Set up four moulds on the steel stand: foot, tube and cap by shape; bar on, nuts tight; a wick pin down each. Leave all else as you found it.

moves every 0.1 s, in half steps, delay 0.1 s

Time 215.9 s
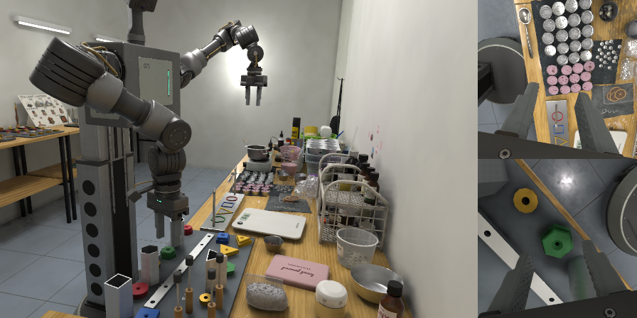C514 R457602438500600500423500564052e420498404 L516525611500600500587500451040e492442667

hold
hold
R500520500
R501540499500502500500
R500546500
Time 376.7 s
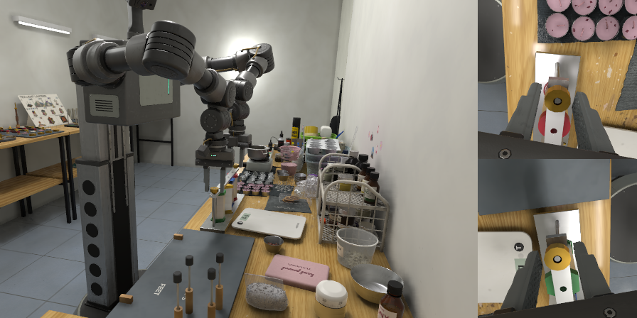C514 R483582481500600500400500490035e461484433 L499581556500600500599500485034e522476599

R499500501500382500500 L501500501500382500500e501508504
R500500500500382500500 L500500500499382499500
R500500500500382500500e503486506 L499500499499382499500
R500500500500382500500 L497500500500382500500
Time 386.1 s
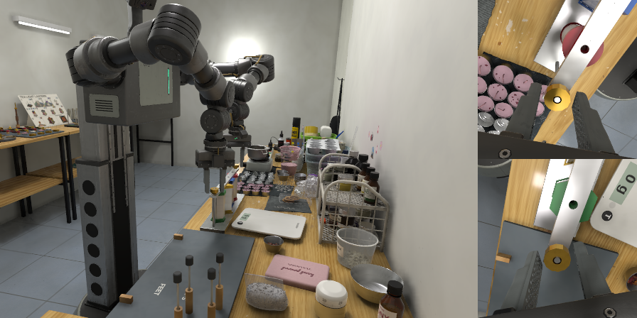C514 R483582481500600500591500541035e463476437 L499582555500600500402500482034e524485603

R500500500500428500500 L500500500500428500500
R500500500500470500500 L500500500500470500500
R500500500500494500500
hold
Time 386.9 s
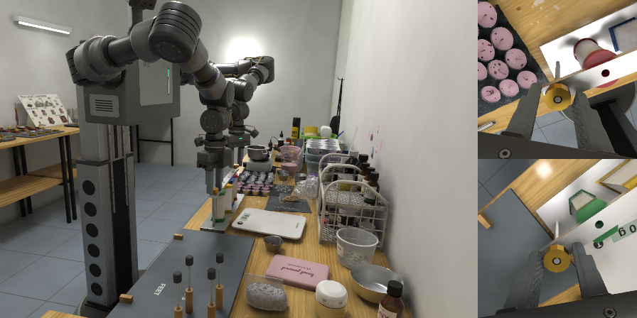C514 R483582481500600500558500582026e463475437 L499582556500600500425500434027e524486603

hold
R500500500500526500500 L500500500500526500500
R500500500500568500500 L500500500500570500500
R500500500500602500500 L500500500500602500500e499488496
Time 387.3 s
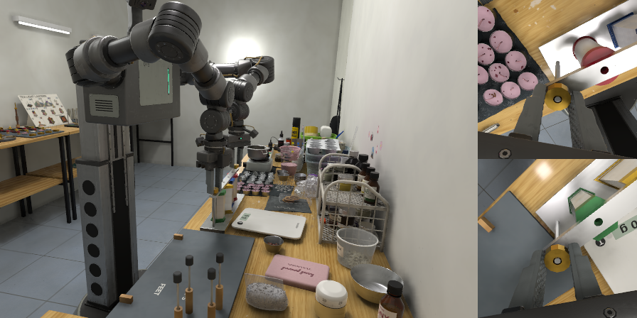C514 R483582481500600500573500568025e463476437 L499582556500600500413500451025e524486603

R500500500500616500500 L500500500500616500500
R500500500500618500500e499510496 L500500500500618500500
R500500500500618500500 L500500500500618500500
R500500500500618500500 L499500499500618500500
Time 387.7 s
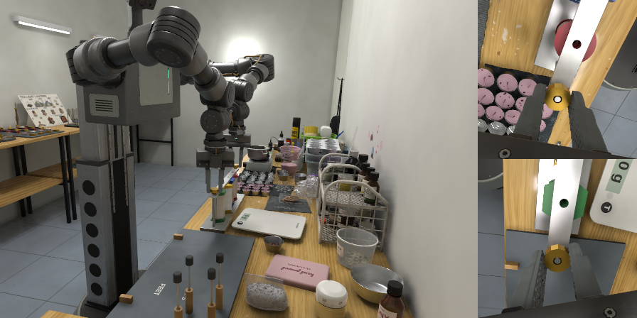C514 R483583481500600500600500504025e463477436 L499582556500600500402500519025e524484603

R500500500500618500500 L499500499500618500500e499488496
R500500500500616500500 L497500500500618500500
R499500501500618500500e499508496 L497500500500618500500
R499500501500618500500 L497500500500618500500
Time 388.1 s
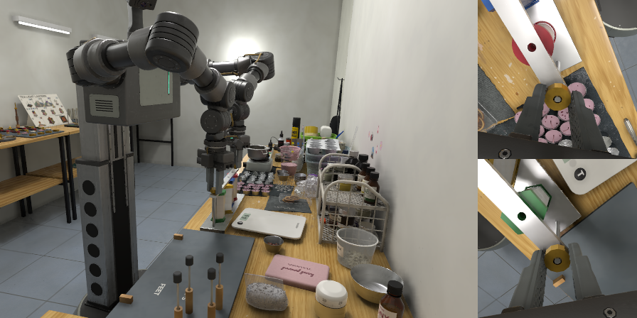C514 R483583481499600500564500423025e462481434 L499582555500600500456500590025e524482602

R499500501500618500500 L497500500500618500500e496486490
R499500501499616499500 L496500501501618499500
R499498501499618499500 L496500501501618499500
R499498501500618500500e497508494 L497500503500618500500
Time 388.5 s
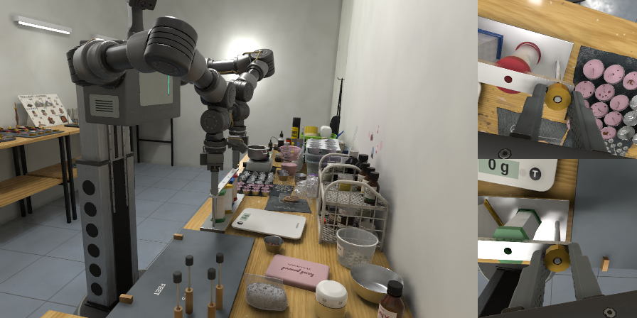C514 R483583481500600500497500400025e461483433 L499582555501600500527500596025e523480601

R499498501500616500500 L497500503501616501500
R499498501500618500500 L497500503501620501500e497488494
R499498501500620500500 L497500503501620501500
R499498501500618500500e499510499 L499500504500620500500
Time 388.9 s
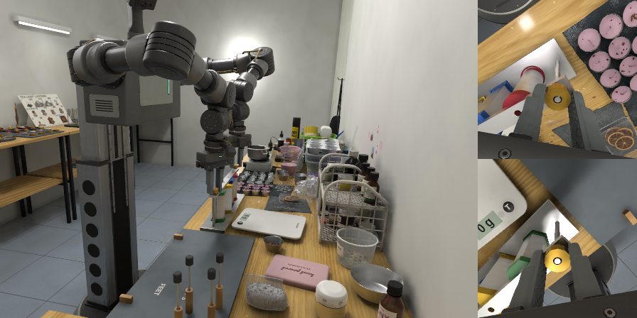C514 R483583481500600500425500434025e461485432 L499582555500600500589500546025e523478600

R499498501500616500500 L499498504500618500500
R499498501500618500500 L499498504501618499500e496486490
R499498501500618500500 L499498504501618499500
R499498501500618500500e499508499 L499498504501616499500
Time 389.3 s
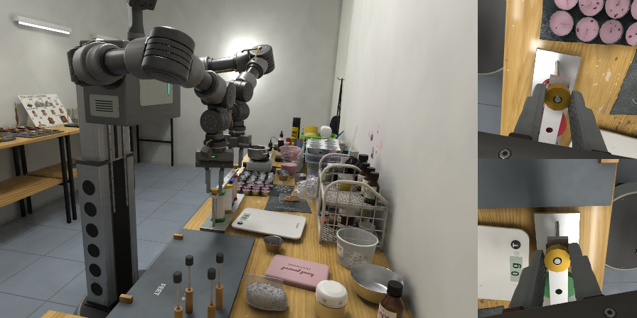C514 R483583481500600500401500510025e460487431 L499582555500600500594500466025e522476599

R500498503500618500500 L500498503501618499500
R500498503500618500500e503486506 L501498504501618499500e494484489
R500498503500618500500 L501498504500620500500
R500498503500618500500e501492501 L500498503500618500500
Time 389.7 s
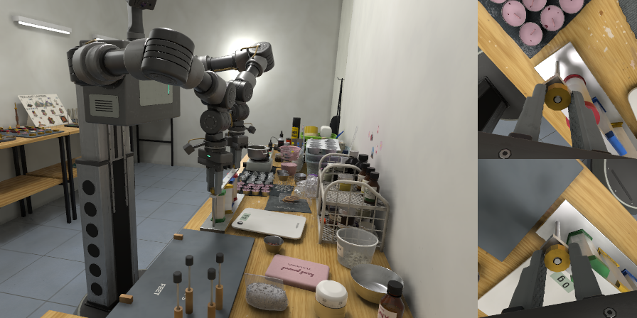C514 R483583481500600500440500580025e460488431 L499582555500600500539500408025e522474597

R500498503500618500500 L500498503501618499500
R501498501500594500500 L501498501501592499500
R501498501500550500500 L501498501500548500500
L501498501500516500500
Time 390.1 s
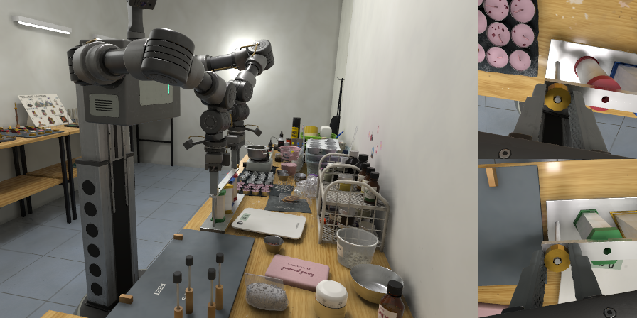C514 R483583481500600500508500600025e460489431 L499582555500600500468500405025e521472596

hold
hold
R501498501500500500510 L501498501500498500510
L501498501500498500509
hold
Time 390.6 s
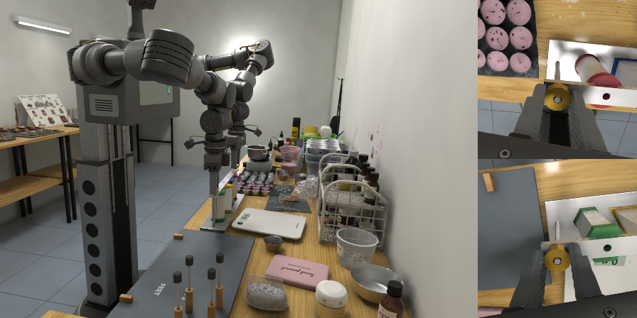C514 R483583481500600500509500600027e460489431 L499582555500600500468500405026e521472596

hold
R497500500500492500500 L499500501500494500500
R499500499500454500500 L499500499500456500500e500500500
R499500499500414500500 L499500499500412500500
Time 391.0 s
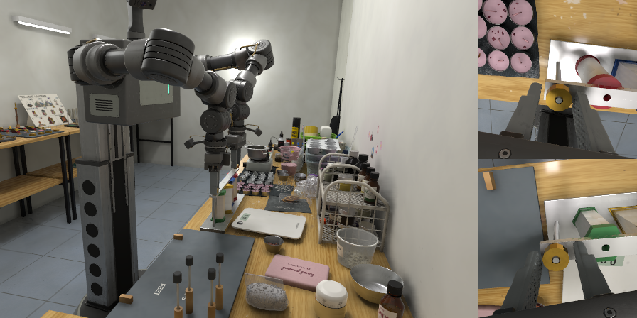C514 R483583481500600500498500600035e460488431 L499582556500600500478500402034e521472596

R500500500500390500500e504484507 L500500500500386500500
R500500500500384500500 L500500503500382500500
R500500500500384500500 L500500500500382500500e504508507
R499500501500384500500 L500500500500382500500
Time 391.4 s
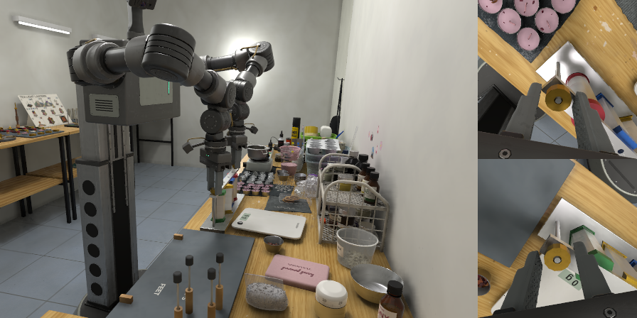C514 R483583481500600500428500569035e461486432 L499582556500600500555500416034e522474598

R499500501500384500500 L499500499500382500500
R500500500500384500500e504486507 L500500500500382500500e503508506
R500500500500386500500 L500500500500382500500
R500498500500384500500 L500500500499382499500
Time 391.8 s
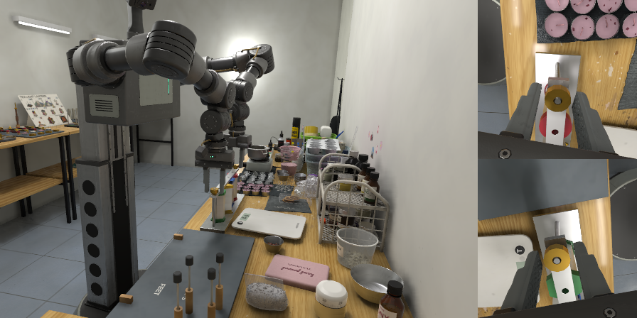C514 R483583481500600500400500506035e461485433 L499582556500600500596500473034e522476599

R500498500500384500500 L499500501500382500500
R500500500500384500500e504486507 L500500500500382500500e501508504
R500500500500386500500 L499500499500382500500
R500500500500384500500 L500500500500382500500
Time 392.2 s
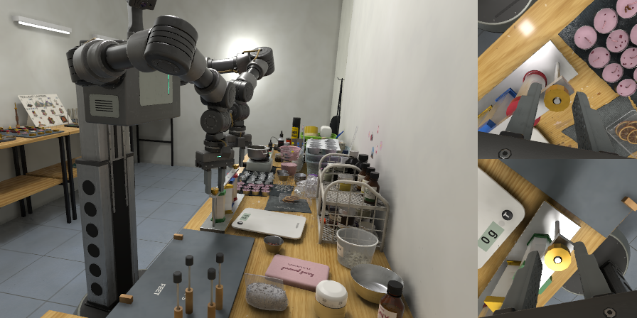C514 R483583481499600500434499425035e462481434 L499582555500600500579500561034e523478600

R499498501500386500500e503486506 L499500501500384500500e503508506
R500500500500386500500 L500500500500382500500
R500500500500384500500 L500500500500382500500
R500500500500384500500e501486504 L500500500500382500500
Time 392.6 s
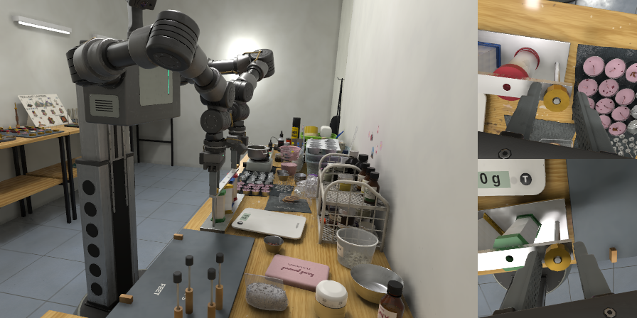C514 R483583481499600499498499400035e462479435 L499582556500600500519500598034e523480601

R500498500500384500500 L500500500500382500500
R500500500500386500500 L500500500500384500500e500506500
R499500501500384500500 L500500500500382500500
R497500500500384500500 L500498500500382500500
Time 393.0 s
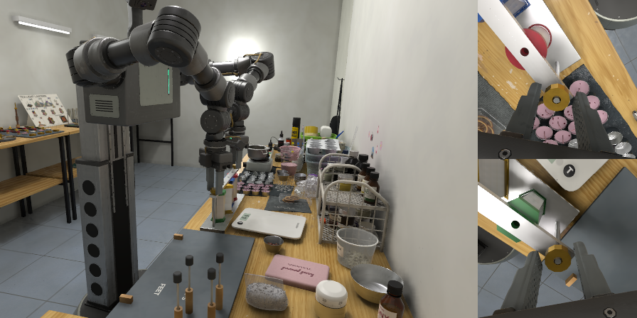C514 R483583481500600499571500430035e463477436 L499582556500600500441500581034e524482602

R500500500501386501500e497506494 L499498501500382500500
R500500500501386501500 L499500501500384500500
R500500500500386500500 L499502499500384500500e500506497
R499500499500392500500 L500500500500382500500
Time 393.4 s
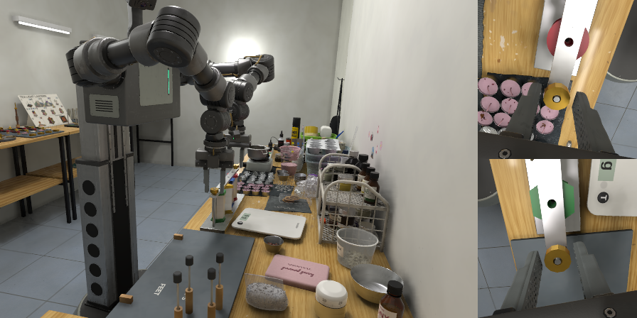C514 R483583481500600500600500503035e463477436 L499582556500600500401500512034e524485603

R500498500500430500500 L500498500500382500500
R500500500500470500500 L500500500500390500500
L500500500500428500500
R500500500 L500500500500470500500
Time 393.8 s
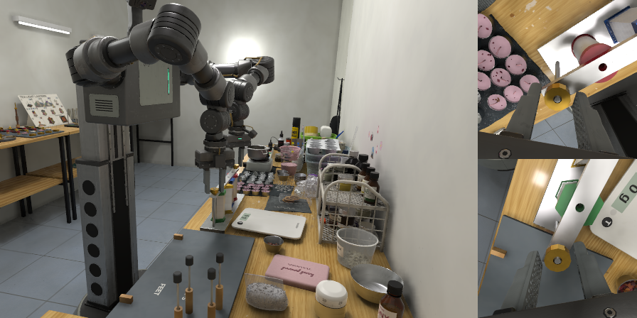C514 R483583481500600500590500543035e463476437 L499582556500600500421500439034e524486603

hold
hold
L500500500500500500500
R500500500500500500465 L500500500500500500465
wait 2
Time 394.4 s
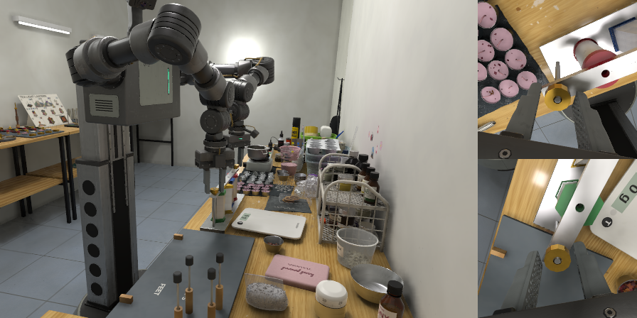C514 R483583481500600500590500543035e463476437 L499582555500600500425500434034e524487603

hold
hold
hold
R500500500500524500500 L499500501500524500500e500494500
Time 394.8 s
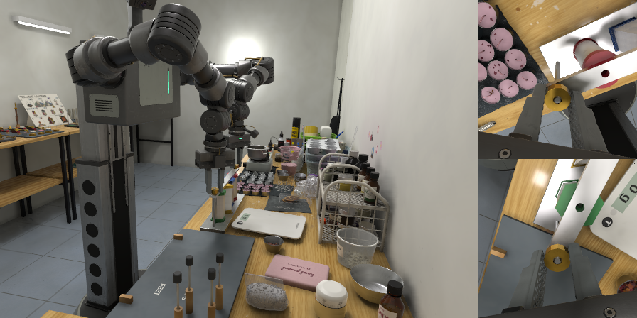C514 R483583481500600500590500543025e463476437 L499582555500600500424500434025e524487603

R500500500500564500500 L499500501500566500500
R500500500500596500500 L499500501500600500500e499486496
R500500500500608500500 L499500501500614500500
R499500501500610500500e499508496 L499500501500614500500
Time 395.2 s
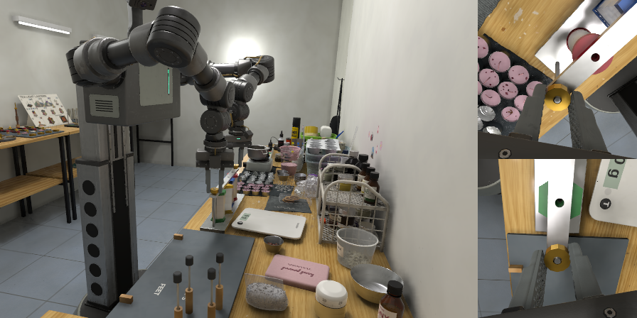C514 R483583481500600500600500497025e463477436 L499582555500600500403500478025e524485603

R499500501500610500500 L499500501500614500500
R499500501500612500500 L499500501500616500500
R499500501500610500500 L499500501500616500500e497490494
R499500501500610500500 L499500501501616499500
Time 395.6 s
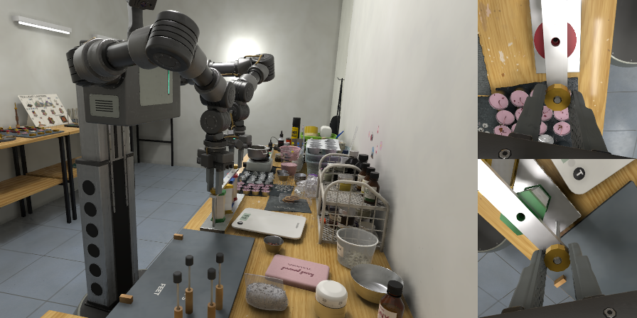C514 R483583481500600500569500428025e462480435 L499582555500600500416500554025e524484603

R499500501500610500500e499508496 L499500501501614499500
R499500501500612500500 L499500501500614500500
R499500501500612500500 L499500501500616500500e497488494
R499500501500610500500 L499500501500616500500
